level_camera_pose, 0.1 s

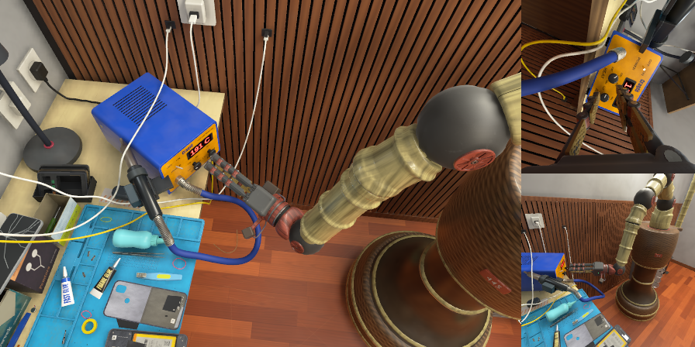R -88 753 475, -75 1 66, -30 -90 -32, 35. Camera 804, 2 86 52, 100 -2 0
R478688369425501566470410468035

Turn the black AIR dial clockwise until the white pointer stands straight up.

R480689372424499565473410467035
